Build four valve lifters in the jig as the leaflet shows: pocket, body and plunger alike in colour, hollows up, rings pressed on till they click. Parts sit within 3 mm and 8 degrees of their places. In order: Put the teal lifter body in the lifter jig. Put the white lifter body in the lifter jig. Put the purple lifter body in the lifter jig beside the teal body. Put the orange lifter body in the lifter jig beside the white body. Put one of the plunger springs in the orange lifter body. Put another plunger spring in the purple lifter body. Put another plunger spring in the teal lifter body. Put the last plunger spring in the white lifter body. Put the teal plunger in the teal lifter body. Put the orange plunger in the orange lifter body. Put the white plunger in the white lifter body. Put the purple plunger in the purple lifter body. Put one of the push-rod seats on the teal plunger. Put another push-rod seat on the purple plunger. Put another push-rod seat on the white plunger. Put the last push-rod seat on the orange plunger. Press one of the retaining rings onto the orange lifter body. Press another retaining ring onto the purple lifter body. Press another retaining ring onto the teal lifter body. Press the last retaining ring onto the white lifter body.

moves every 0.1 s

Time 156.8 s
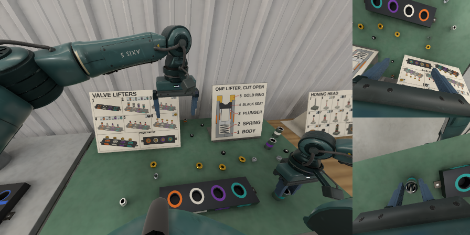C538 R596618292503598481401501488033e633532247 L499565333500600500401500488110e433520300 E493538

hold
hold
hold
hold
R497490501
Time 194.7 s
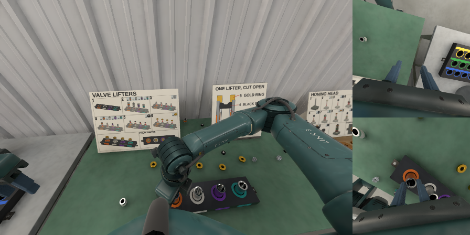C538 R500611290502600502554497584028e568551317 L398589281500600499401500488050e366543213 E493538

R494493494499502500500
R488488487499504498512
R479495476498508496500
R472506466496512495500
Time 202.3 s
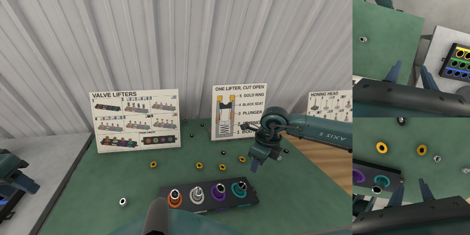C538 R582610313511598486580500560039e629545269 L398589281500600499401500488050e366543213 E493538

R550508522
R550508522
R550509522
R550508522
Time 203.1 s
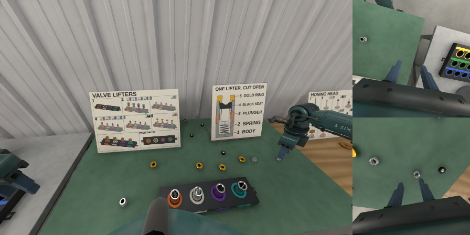C538 R622617330511598485580500560039e630546266 L398590281500600499401500488050e366543213 E493538

R511501506
hold
hold
hold
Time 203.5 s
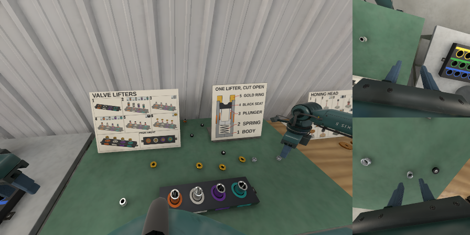C538 R625617332511598486580500560039e630545267 L398589281500600499401500488050e366543213 E493538

R499508500
R499516500500500500494
R500519500
R500517500500500500490
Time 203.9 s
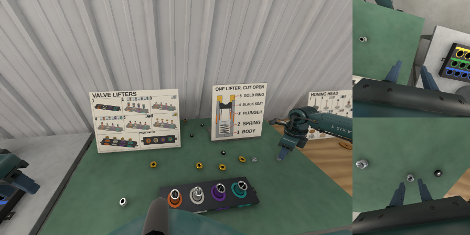C538 R625622332511598486580500560033e629546269 L398589281500600499401500488050e366543213 E493538

R500512499
R500507499
R500503500
hold
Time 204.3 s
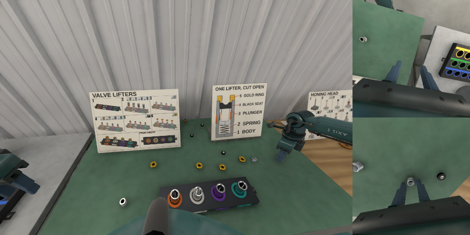C538 R625626332511598486580500560027e629547269 L398589281500600499401500488050e366543213 E493538

hold
R500500500500500500473
hold
hold
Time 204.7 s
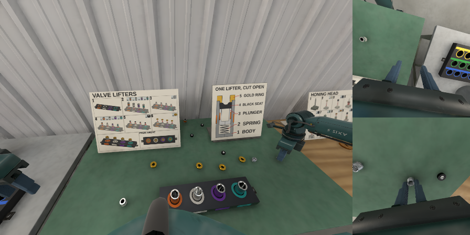C538 R625626332511598486580500560017e629547269 L398589281500600499401500488050e366543213 E493538

hold
hold
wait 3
R496491498
R490482495
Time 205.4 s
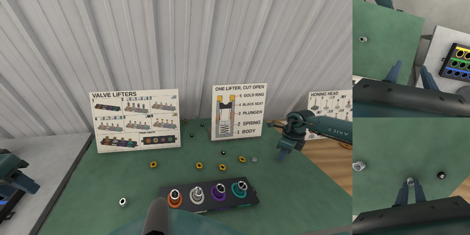C538 R624623331511598486580500561016e629546269 L398589281500600499401500488050e366543213 E493538

R477481487
R466486480
R458489475
R455489474
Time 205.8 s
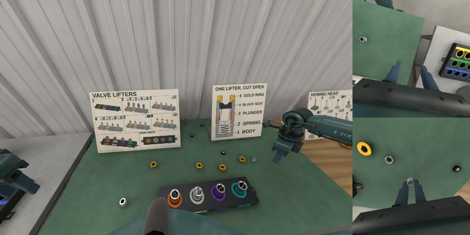C538 R609617323512598486580499561016e631545263 L398589281500600499401500488050e366543213 E493538

R454489473
R454488473
R454487473
R455487473
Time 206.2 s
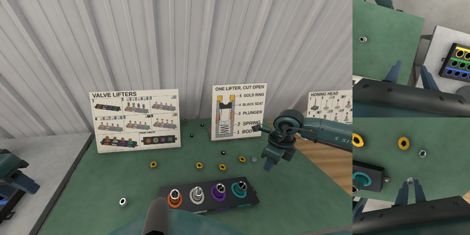C538 R590612311512598487580499561016e631545262 L398589281500600499401500488050e366543213 E493538

R455487474
R454487473
R454487473e493498522
R456487474e491498526
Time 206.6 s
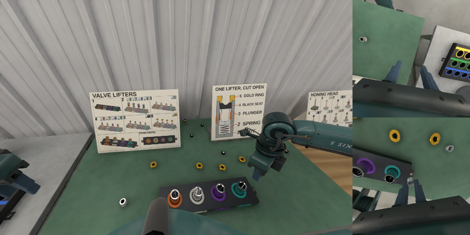C538 R571607300512598487580498561016e629545268 L398590281500600499401500488050e366543213 E493538

R463489478e490497526
R472492483
R484495491
R494498497
